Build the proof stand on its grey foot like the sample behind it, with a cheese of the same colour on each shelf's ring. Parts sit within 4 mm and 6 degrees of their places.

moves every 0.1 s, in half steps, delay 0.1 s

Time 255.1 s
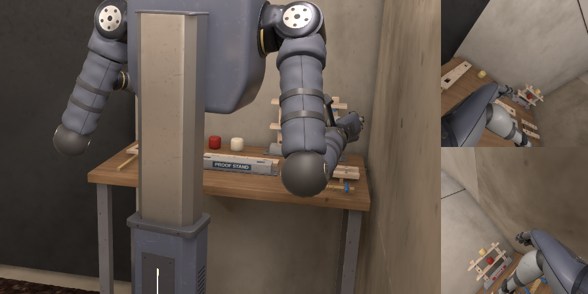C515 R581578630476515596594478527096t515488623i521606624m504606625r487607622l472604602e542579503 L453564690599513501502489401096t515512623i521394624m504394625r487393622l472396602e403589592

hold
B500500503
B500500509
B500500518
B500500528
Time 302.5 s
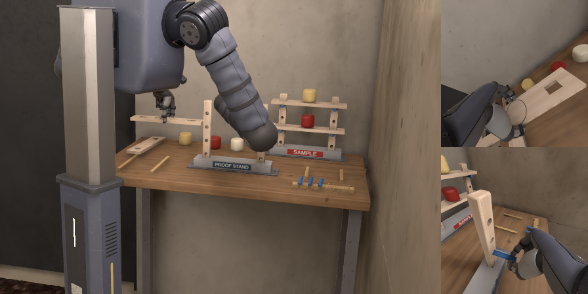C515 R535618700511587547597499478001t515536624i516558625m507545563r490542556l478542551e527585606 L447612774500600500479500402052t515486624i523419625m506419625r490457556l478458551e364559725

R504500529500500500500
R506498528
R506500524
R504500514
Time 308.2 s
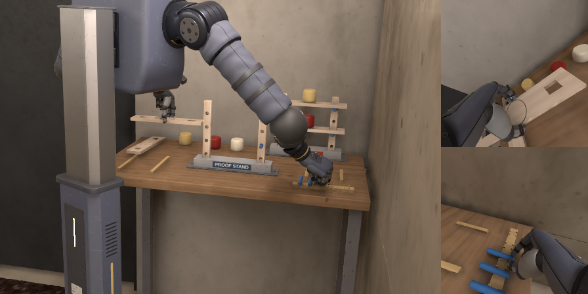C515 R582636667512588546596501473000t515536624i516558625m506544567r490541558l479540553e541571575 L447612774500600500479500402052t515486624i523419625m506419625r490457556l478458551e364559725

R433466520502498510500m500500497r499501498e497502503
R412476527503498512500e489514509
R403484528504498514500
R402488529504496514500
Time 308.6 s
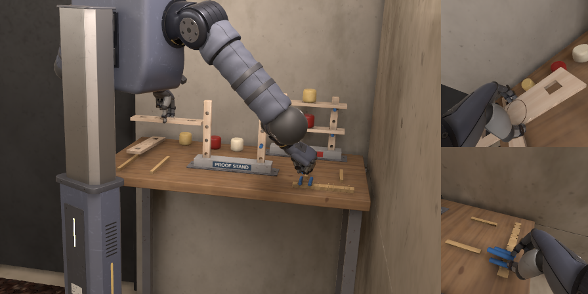C515 R566629671505588548596508474000t515536624i516558625m506544563r490542556l479541551e541571575 L447612774500600500479500402052t515486624i523419625m506419625r490457556l478458551e364559725

R402488529504496514500m500501499r500502499l500501499
R402488531504496514500e474528526
R402488531504496514500e474526531
R402488531504496514500e470528532
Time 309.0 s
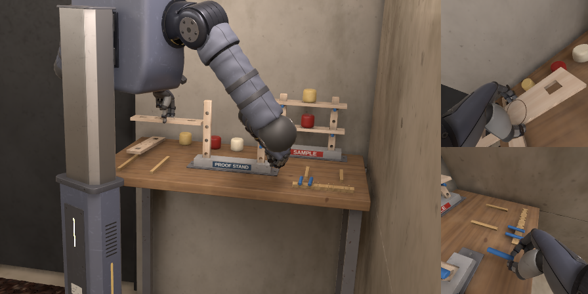C515 R541626679494586550595520478001t515536624i516558625m506545563r490543555l478542550e534579581 L447612774500600500479500402052t515486624i523419625m506419625r490457556l478458551e364559725

R402488529504496514500e465530535
R402488529504496514500e461530536
R402488529504498514500e457528538
R402488529503498516500e456526540
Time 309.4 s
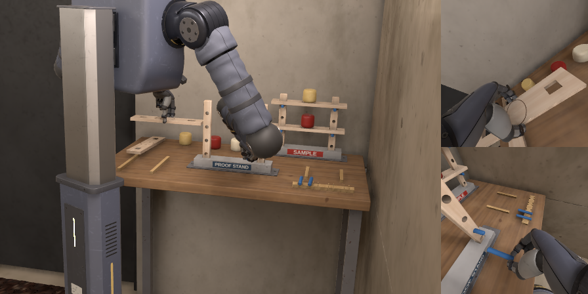C515 R519623686484584552593530481001t515536624i516558625m506545563r490543555l478542550e526585589 L447612774500600500479500402052t515486624i523419625m506419625r490457556l478458551e364559725

R402488529503496516500e454526539
R402488529504496514500e450524541
R402488531504496514500e448520542
R408490533504496514500e449516544
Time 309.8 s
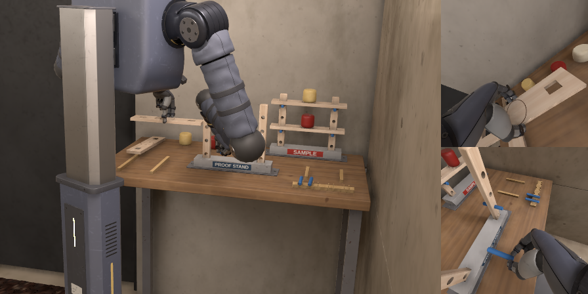C515 R499621692475580554590540483001t515536624i516558625m506545563r490543555l478542550e518590596 L447612774500600500479500402052t515486624i523419625m506419625r490457556l478458551e364559725

R418492537503496512500e452512545
R448492542503498507500e467506545
R481496541502500504500
R498500525
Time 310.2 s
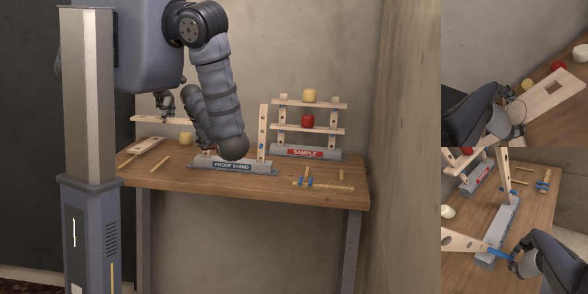C515 R484619702468577555587546486001t515536624i516558625m506545563r490543555l478542550e507592608 L447612774500600500479500402052t515486624i523419625m506419625r490457556l478458551e364559725

hold
hold
hold
R500498500 Lt504470493
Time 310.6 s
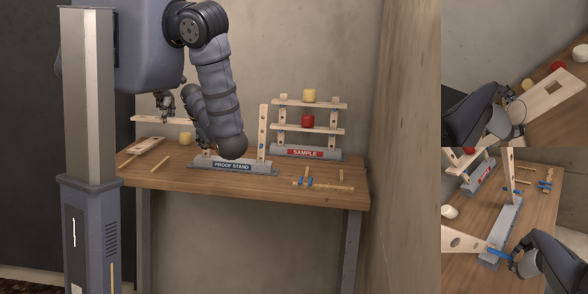C515 R484619703468577555587547486001t515536624i516558625m506545563r490543555l478542550e507592609 L447612774500600500479500402052t515486624i523419625m506419625r490457556l478458551e364559725

R500498500502502499500
R502496499
R500496500501502502500
R502498504
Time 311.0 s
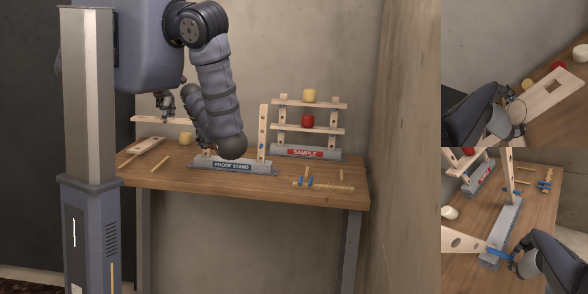C515 R485619703468577556587547485001t515536624i516558625m506545563r490543555l478542550e507592608 L447612774500600500479500402052t517486624i523419625m506420625r490457556l478458551e364559725

R501500508500502500500
R504500514 Lt501470493
R504500514
R501500508
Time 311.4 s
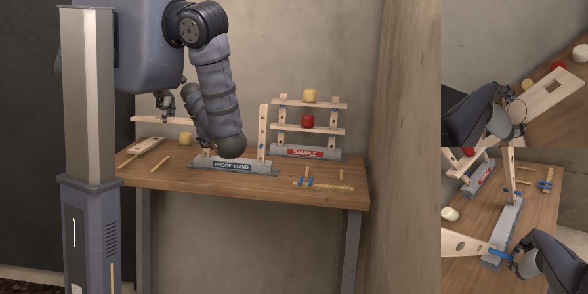C515 R485618705469577556587547484001t515536624i516558625m506545563r490543555l478542550e506592610 L447612774500600500479500402052t516486624i523419625m506419625r490457556l478458551e364559725

hold
hold
R504498509502500499500
R505498522
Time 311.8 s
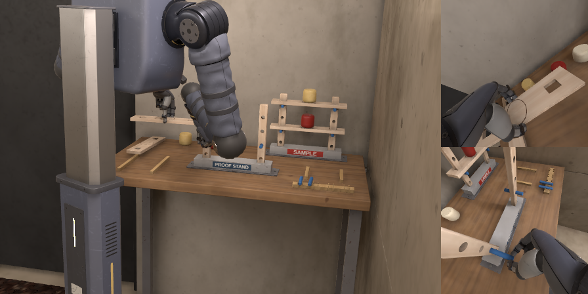C515 R485618706469576557587547484001t515536624i516558625m506545563r490543555l478542550e506592611 L447612774500600500479500402052t516486624i523419625m506419625r490457556l478458551e364559725

R506500528 Lt500470493
R506500528
R505500526
R504498524
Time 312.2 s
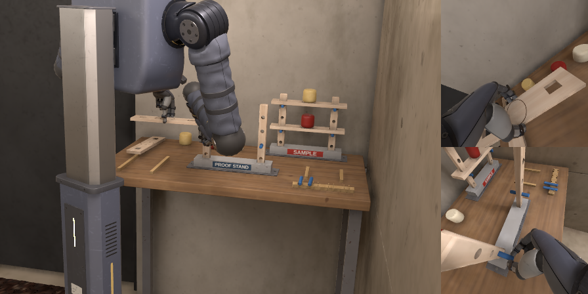C515 R487618712469576557587547485001t515536624i516558625m506545563r490543555l478542550e506591615 L447612774500600500479500402052t515486624i523419625m506419625r490457556l478458551e364559725

R504498514
Re509496505
hold
hold
